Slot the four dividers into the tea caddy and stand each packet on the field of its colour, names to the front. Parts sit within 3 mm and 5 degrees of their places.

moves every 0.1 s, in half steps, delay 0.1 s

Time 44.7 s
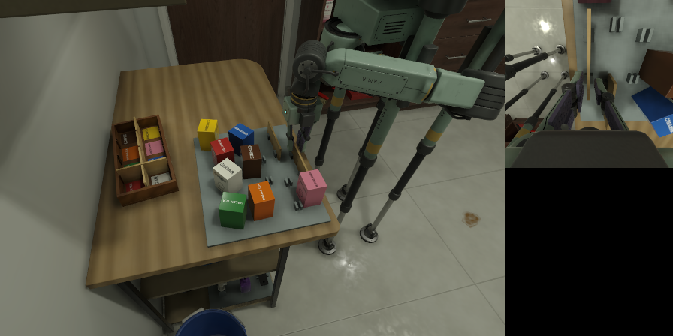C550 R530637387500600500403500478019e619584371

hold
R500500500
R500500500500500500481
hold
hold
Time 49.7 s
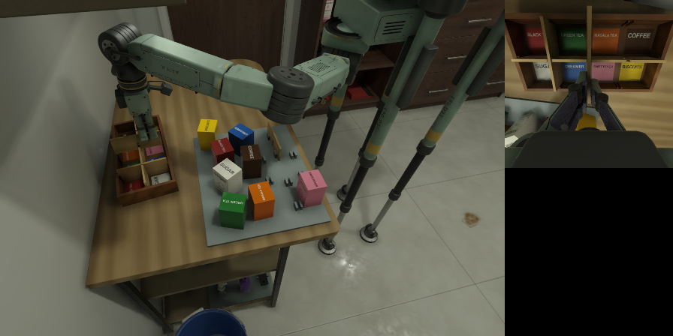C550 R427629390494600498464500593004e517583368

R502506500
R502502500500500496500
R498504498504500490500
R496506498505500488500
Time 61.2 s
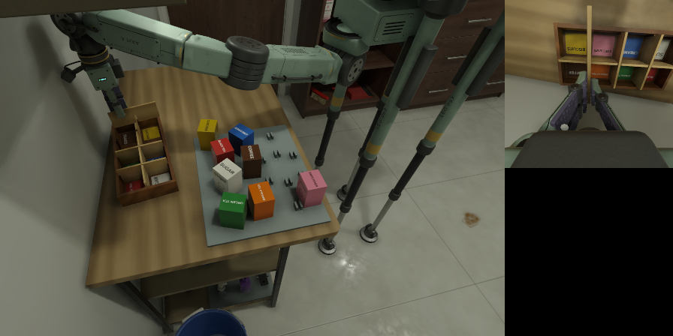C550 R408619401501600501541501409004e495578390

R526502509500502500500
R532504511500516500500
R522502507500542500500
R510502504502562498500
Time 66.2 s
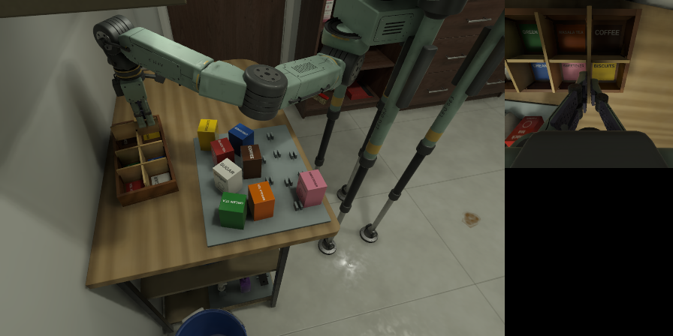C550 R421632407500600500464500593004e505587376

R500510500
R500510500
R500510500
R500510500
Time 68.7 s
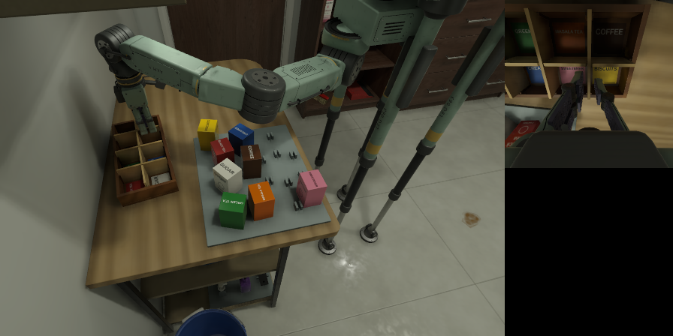C550 R421633406501600499464501593019e504588376

R548438494500490502540
R572458493500474500540e564452463
R583482490502456500540e574454459
R587494490502438500540e578468460
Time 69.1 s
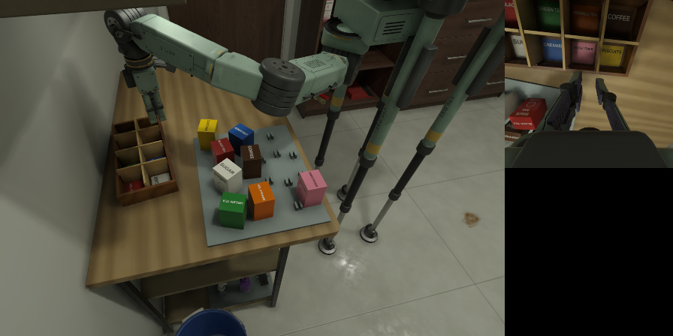C550 R435623405499600499447500585031e517578369

R584498492502430498500
R584498492502428498500
R585498490502428498500e571494469
R580500492502430498500e569496473
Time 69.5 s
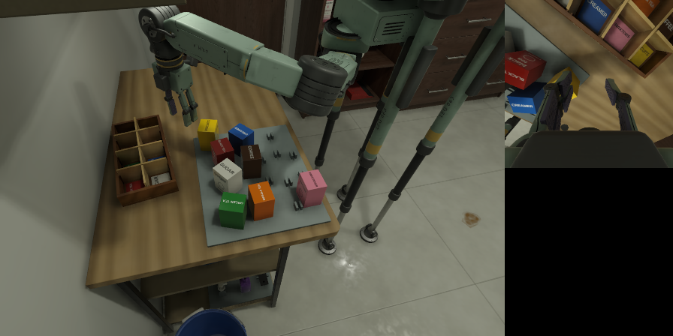C550 R454622403499600500411499546063e533575362

R572504491500434498500e567488481
R556506495500448498500
R536512496502468498500
R516516499502486498500
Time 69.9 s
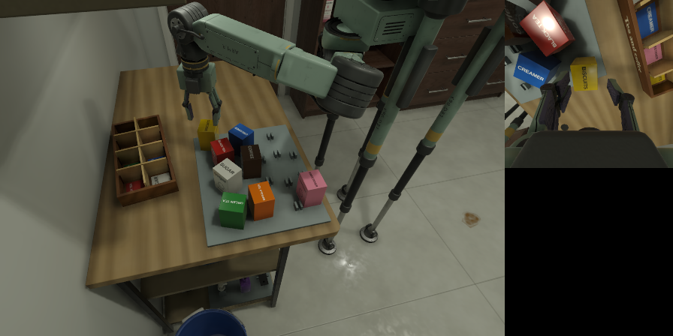C550 R467624402499600500400499509063e546573358

R504516500
R500508500500500500500
hold
hold
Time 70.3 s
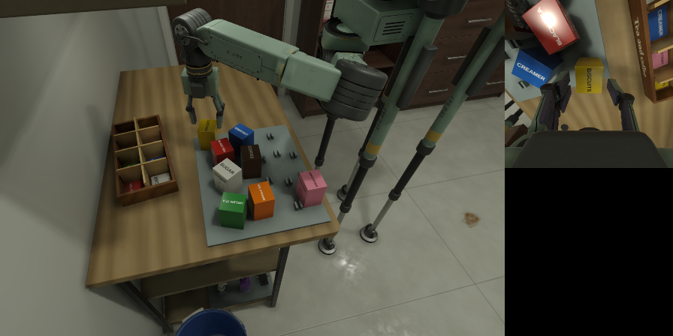C550 R467626402500600500400500507063e546574358

R498514500
R498528502
R500532502
R500528500
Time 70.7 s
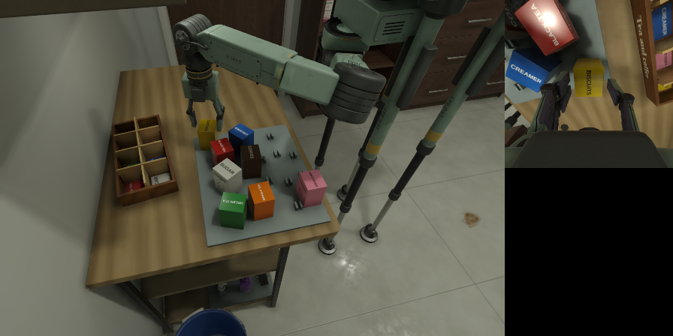C550 R467631402500600500400500507063e546576357

R500516500
hold
hold
R500500500500500500485
hold
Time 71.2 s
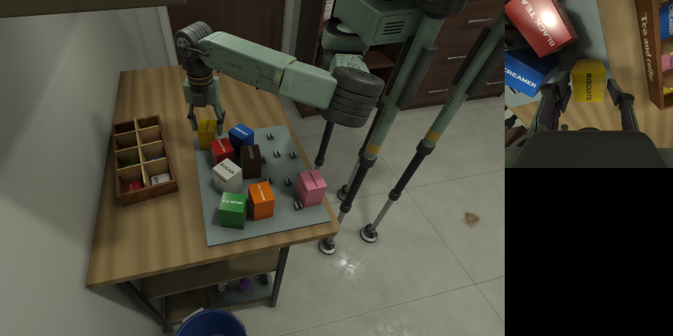C550 R467633402500600500400500507063e545577357

hold
hold
hold
hold
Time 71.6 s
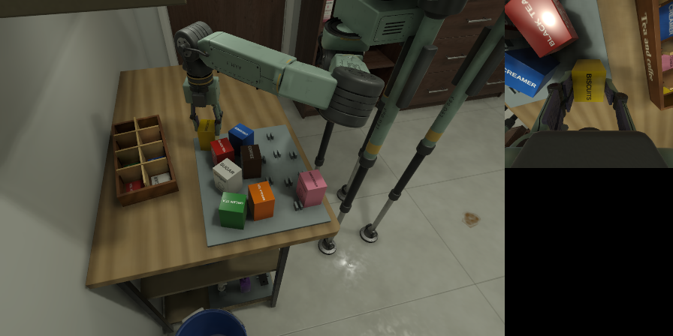C550 R467633402500600500400500507049e545577357

hold
R500500500500500500497
R500500500500500500496
R500500500500500500508
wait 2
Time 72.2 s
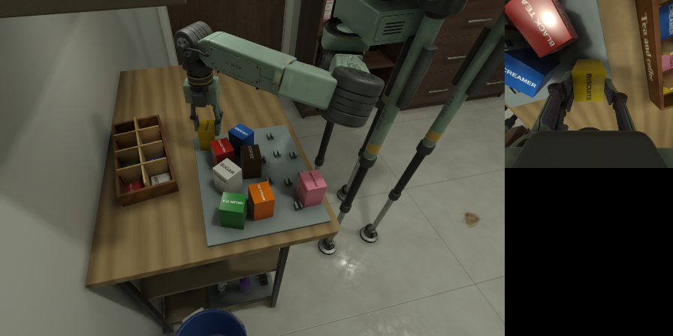C550 R467633402500600500400500507049e545577357

hold
R498478500500496500500
R490456502500492500500
R463444510498488500500
R433444519500480500500
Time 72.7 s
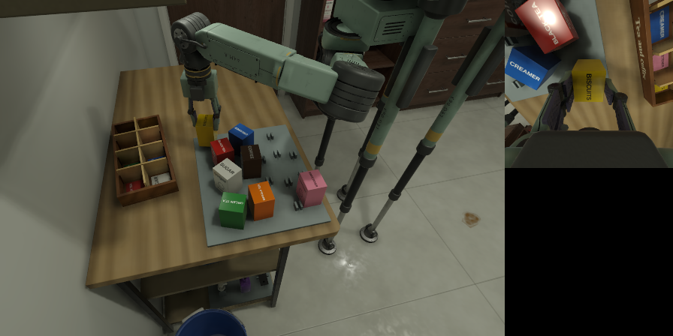C550 R463625403500600500400500502049e542573359

R413456524500476500500
R401468527500476500500
R399480527498478502500
R395486527498476502500
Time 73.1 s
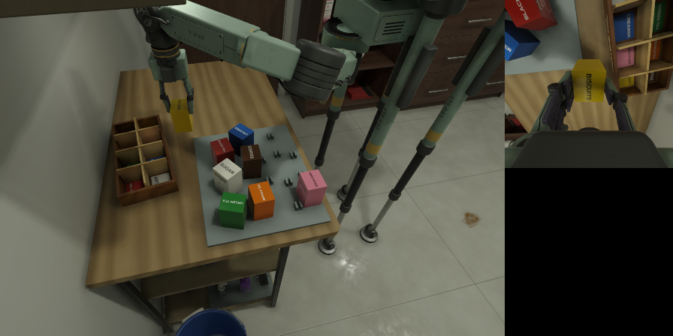C550 R446617408501600500401501486049e528569367

R395488527500476502500
R401492527500478502500
R417498522498480502500
R437506517498484504500
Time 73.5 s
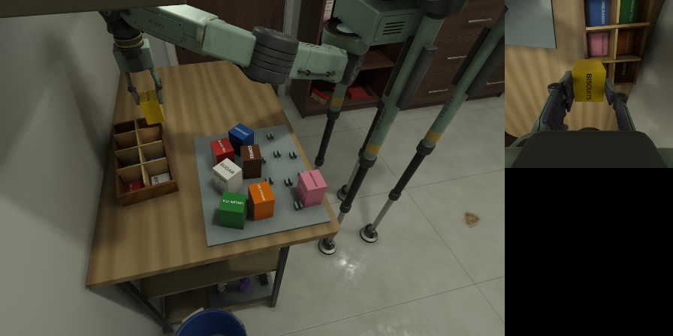C550 R424615413501600500405501469049e508569380

R468514509
R490516502500498502500
R500510498
hold
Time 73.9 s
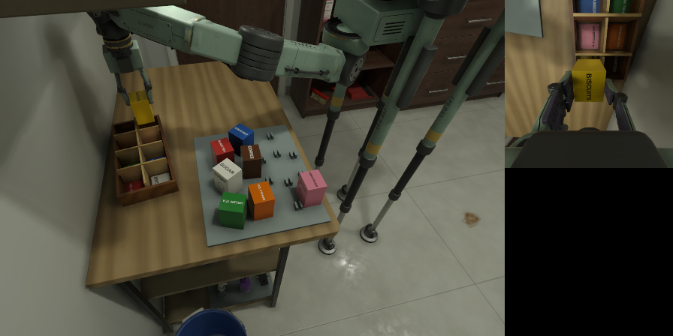C550 R417617415500600500407500464049e502571386

hold
R500500500
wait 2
R500518500
R500538500
R500552500
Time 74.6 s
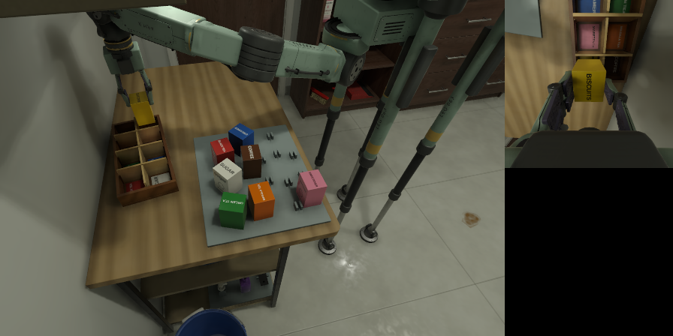C550 R417619415500600500407500464049e502571385

R500552500
R500546500
R500536500
R500520500
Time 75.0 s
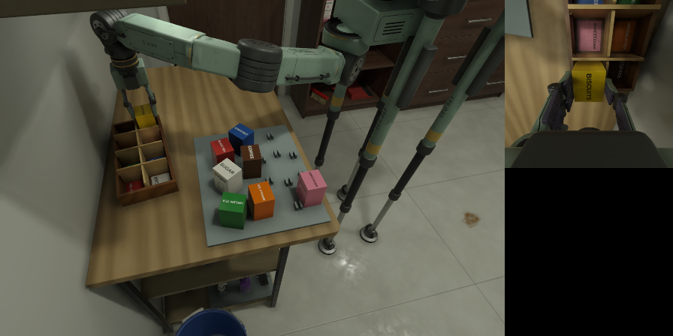C550 R417631415500600500407500464049e502577383

hold
hold
R500500500500500500510
R500500500500500500505
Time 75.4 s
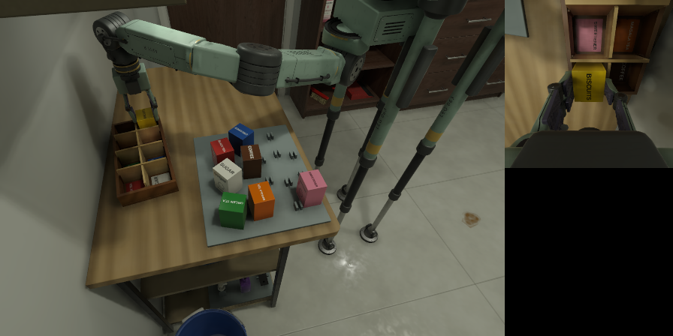C550 R417633415500600500407500464049e502577382

hold
hold
R500496500
R500480500
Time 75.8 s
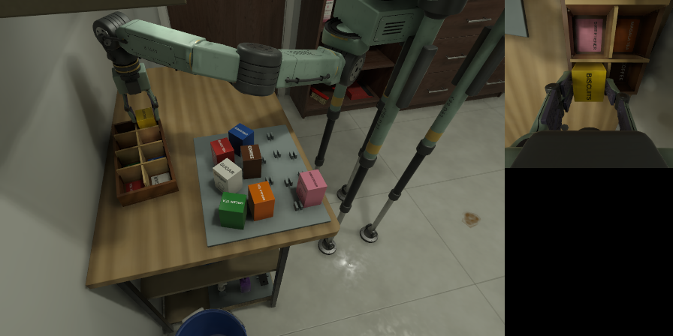C550 R417633415500600500407500464054e502577382

R504460498
R525454487500502500500
R551458474500504500509
R572472461500506500500
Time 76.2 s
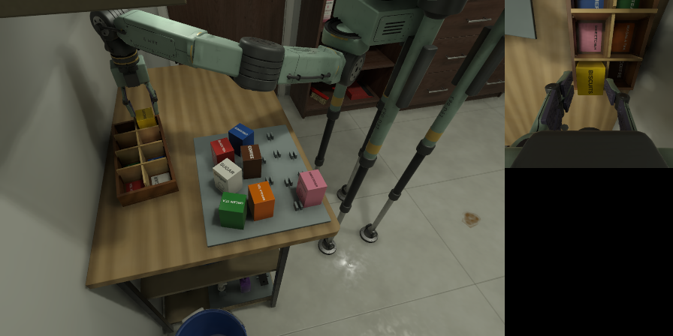C550 R421624413500600500406500465054e507572379

R584486456500506500500
R590496454502506498500
R592498452502506498500
R588500452500506498500
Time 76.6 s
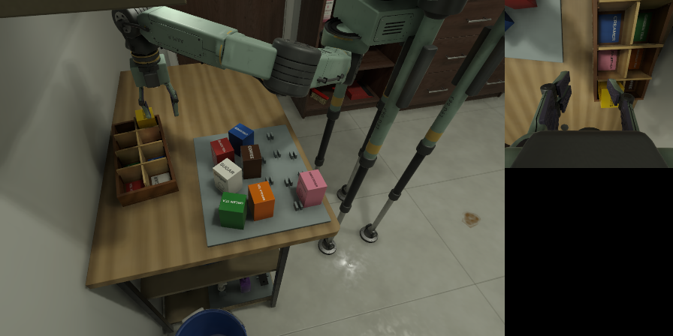C550 R438622405499600500405499469063e521570370

R590502452500508498500e592494462
R590502452500508498500
R590500452500506498500
R590502454500506498500
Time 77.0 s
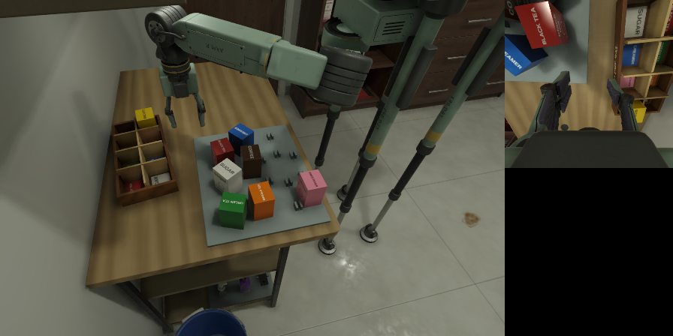C550 R460621393499600500403499475063e547569360

R592502452500506498500
R590502452500506498500
R588502454500508498500
R590502452502508498500
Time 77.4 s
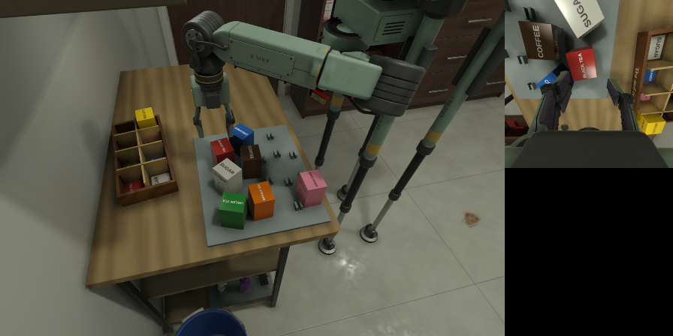C550 R477622384499600499402499479063e563571357

R584504456502506498500
R572508463500504498500
R551512474500504498500
R527516485
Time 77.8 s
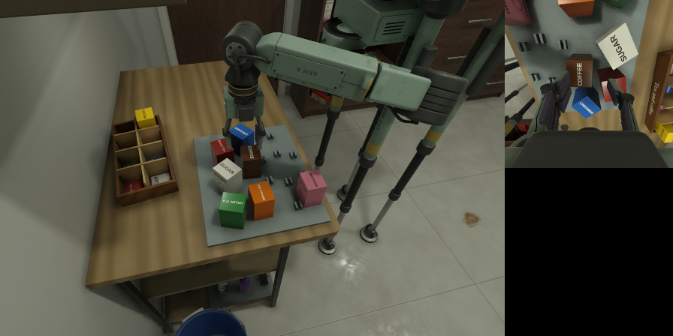C550 R496623375499600500401499483063e584576357

R508518494
R500512500
hold
hold
